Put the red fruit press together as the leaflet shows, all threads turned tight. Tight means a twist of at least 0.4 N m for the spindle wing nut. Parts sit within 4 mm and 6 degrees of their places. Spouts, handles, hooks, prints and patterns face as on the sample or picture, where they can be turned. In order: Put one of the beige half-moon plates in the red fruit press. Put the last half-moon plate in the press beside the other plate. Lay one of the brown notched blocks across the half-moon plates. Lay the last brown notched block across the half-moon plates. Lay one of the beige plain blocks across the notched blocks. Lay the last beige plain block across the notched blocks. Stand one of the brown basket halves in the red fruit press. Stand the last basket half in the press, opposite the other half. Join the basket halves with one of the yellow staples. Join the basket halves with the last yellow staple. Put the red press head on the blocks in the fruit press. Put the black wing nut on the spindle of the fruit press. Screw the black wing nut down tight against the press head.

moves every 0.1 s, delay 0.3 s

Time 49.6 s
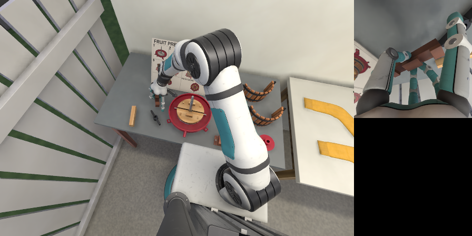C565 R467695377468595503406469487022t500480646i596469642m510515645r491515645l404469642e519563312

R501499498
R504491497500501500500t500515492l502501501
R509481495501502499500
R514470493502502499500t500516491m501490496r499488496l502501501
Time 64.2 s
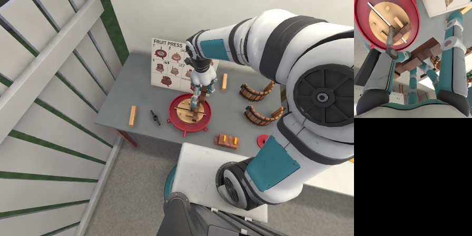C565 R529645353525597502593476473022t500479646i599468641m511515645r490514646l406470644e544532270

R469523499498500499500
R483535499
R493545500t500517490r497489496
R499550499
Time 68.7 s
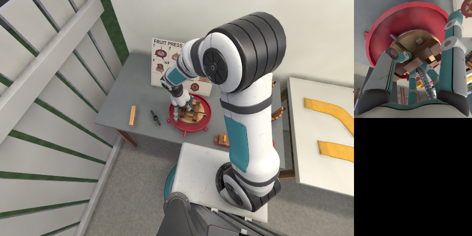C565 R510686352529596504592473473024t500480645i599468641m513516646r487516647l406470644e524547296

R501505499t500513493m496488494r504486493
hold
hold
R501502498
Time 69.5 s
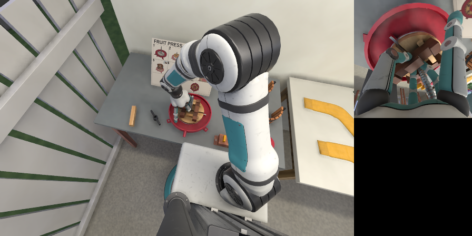C565 R510687353530595505592473472024t500482645i599468641m512517647r488517647l406470644e523548296

R501494498m496490494r504488493
hold
hold
hold
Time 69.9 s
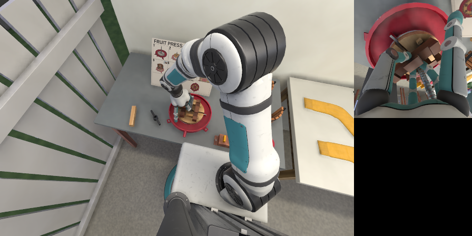C565 R510685352530595505592472473024t500481646i599468641m512516646r488516646l406470644e524546295

R500501499502499500500
R500503499504499500500
R500505498505499499500m496491496r504489495
R501506498504499499500
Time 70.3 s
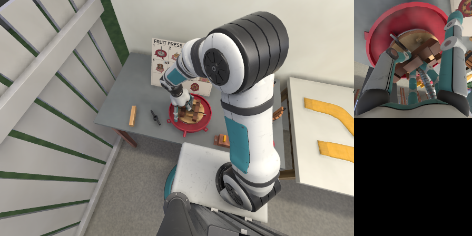C565 R510684352530595505592472473023t500480646i599468641m512516645r488515646l406470644e525546294

R501507499
R501506499
R501505499
R500505499m496489494
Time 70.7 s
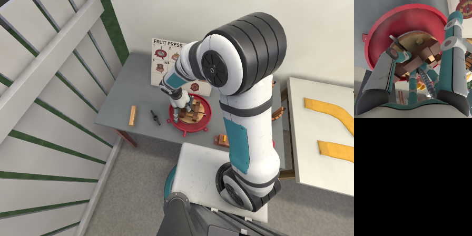C565 R510686352531595511592473473023t500480646i599468641m512516646r488516646l406470644e524546294

R500505499
hold
hold
R501501499t500512494m496487494r504486494
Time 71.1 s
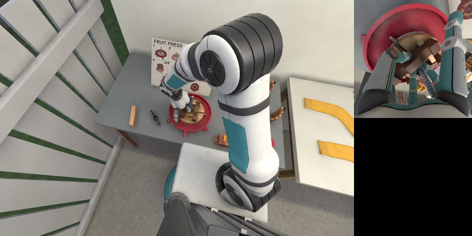C565 R510687352531594511592473473023t500482645i599468641m512517646r489516646l406470644e523547295

R501499499
R501496499
R501494499
R501493499t500514492m496490495r503489494
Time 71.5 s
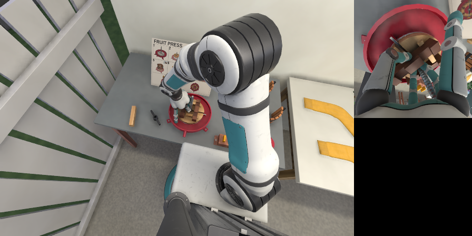C565 R510687352531595511592473473023t500482645i599468641m512517646r489517646l406470644e523547295

R501495499
R501497499
hold
hold
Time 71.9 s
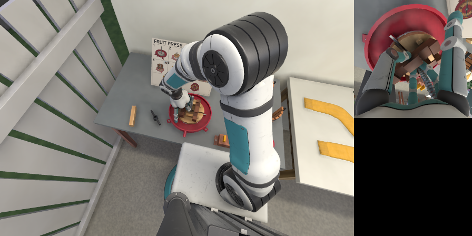C565 R510685352531595511592473473023t500480646i599468641m512516646r489515646l406470644e524545293

hold
R501502500501498500500
R501503500502497500500
R502505499501497500500
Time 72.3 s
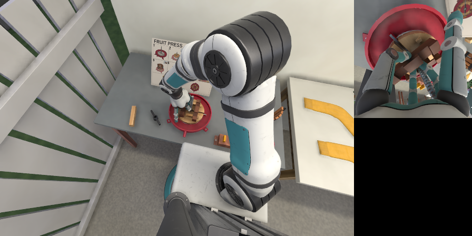C565 R510684352531595511592473473023t500480646i599468641m511516646r489515646l406470644e524545293

R502506499501497500500
R501507499
R500506498
R500505499
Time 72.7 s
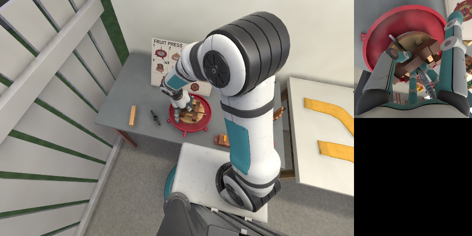C565 R511686352530594514593473476023t500480646i599468641m511516646r489515646l406470644e524545293

R501504499
R501503499
Rt500515492m498489495
hold
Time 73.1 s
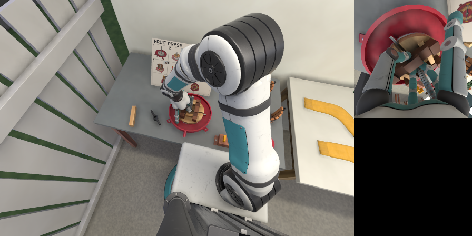C565 R511688352530594514594473477023t500480646i599468641m511516646r489515646l406470644e523546294

hold
Rt500507496i501500500m499494497r501494497
Rt500500499m499500500r500499500
Rt500499500m500501500r500501500
Rm501501500r499501500
Rt500499500i499500501
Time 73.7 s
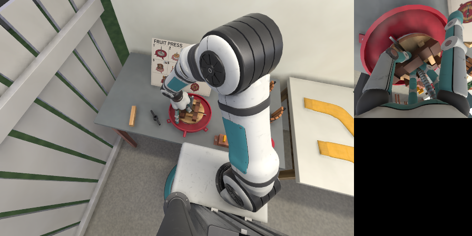C565 R511688352530594515594474477023t500480646i599468641m511516646r488515646l406470644e523547294

Ri500500501m501500500r499501500
Rt500495500i501500500m504503500r496504500l499500499
Rt500493500i507498495m506506500r495506500l490497493
Rt500495500i506498496m507507500r496505500l489496493
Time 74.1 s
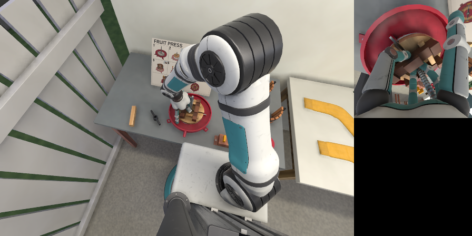C565 R511688352530594514594473477027t500478646i599468641m511518646r488517646l406470644e523547295

Ri506498495l487496491
R500498499t500499501i506498495m501501501l489496492
R500493499i507498494l494498495
R500487498i507498494l493497494
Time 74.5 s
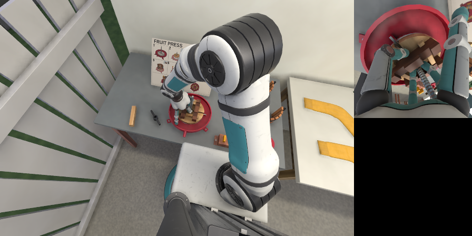C565 R511688352530594514594473477041t500472646i604466637m517524646r484522646l398467638e523547295

R501483498m499499500l496499496
R501479499r500501500l494498494
R501477500l496499496
R501470500l498499498
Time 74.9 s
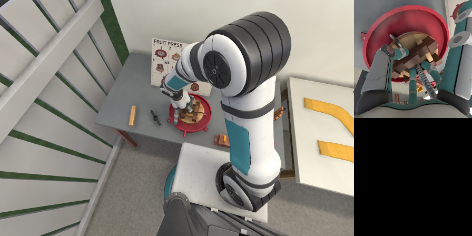C565 R511684352530594515594474477042t500471647i611464631m518524647r483523646l392465634e524545293

R501459499l498499498
R501452499
R502449499l496499496
R507453502500500501500
